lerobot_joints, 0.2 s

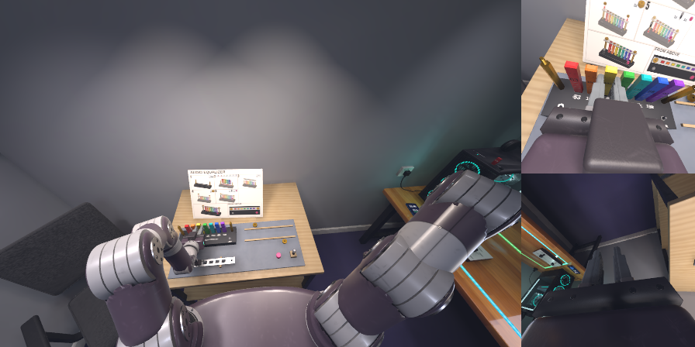R joints 60 24 26 131 0 -23 -45, 221 -465 213, 18 -31 -93, 28 92 -26, 22. L joints 19 42 80 62 -19 -68 -1, 488 266 107, 90 -1 -44, -1 -100 0, 17. Torso joints 900. Base. Camera 24 -8 930, 72 -6 -70, -9 -100 0
{"right_j1.pos": 59.9, "right_j2.pos": 24.2, "right_j3.pos": 26.0, "right_j4.pos": 131.1, "right_j5.pos": 0.2, "right_j6.pos": -22.6, "right_j7.pos": -45.2, "right_grip.pos": 23, "left_j1.pos": 19.4, "left_j2.pos": 42.1, "left_j3.pos": 80.0, "left_j4.pos": 61.5, "left_j5.pos": -19.5, "left_j6.pos": -67.5, "left_j7.pos": -1.1, "left_grip.pos": 18, "t1.pos": 900.1, "forward.pos": 0.0, "left.pos": 0.0, "turn_left.pos": 0.0}

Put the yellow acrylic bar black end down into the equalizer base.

{"right_j1.pos": 59.9, "right_j2.pos": 24.2, "right_j3.pos": 26.0, "right_j4.pos": 131.1, "right_j5.pos": 0.3, "right_j6.pos": -22.6, "right_j7.pos": -45.2, "right_grip.pos": 23, "left_j1.pos": 19.4, "left_j2.pos": 43.4, "left_j3.pos": 79.7, "left_j4.pos": 60.6, "left_j5.pos": -19.5, "left_j6.pos": -67.6, "left_j7.pos": -1.1, "left_grip.pos": 0, "t1.pos": 900.1, "forward.pos": -0.1, "left.pos": 0.1, "turn_left.pos": 0.0}
